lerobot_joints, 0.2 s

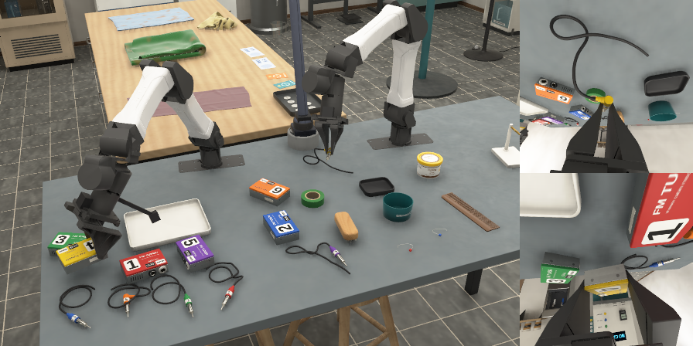R joints -30 35 78 35 112 29, 485 -593 59, 24 -57 -79, 91 41 -2, 60. L joints 63 -1 113 44 107 32, 233 20 95, 44 -21 -87, 46 89 2, 11. Camera 1529 -363 831, -85 12 -51, 17 99 -4
{"right_j1.pos": -29.7, "right_j2.pos": 34.9, "right_j3.pos": 77.7, "right_j4.pos": 35.5, "right_j5.pos": 112.2, "right_j6.pos": 29.4, "right_grip.pos": 80, "left_j1.pos": 63.3, "left_j2.pos": -1.1, "left_j3.pos": 113.0, "left_j4.pos": 44.4, "left_j5.pos": 107.4, "left_j6.pos": 32.0, "left_grip.pos": 15}

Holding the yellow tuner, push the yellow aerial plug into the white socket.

{"right_j1.pos": -28.4, "right_j2.pos": 28.7, "right_j3.pos": 87.2, "right_j4.pos": 30.2, "right_j5.pos": 109.2, "right_j6.pos": 22.9, "right_grip.pos": 66, "left_j1.pos": 62.2, "left_j2.pos": -2.6, "left_j3.pos": 111.6, "left_j4.pos": 46.2, "left_j5.pos": 104.6, "left_j6.pos": 23.9, "left_grip.pos": 2}
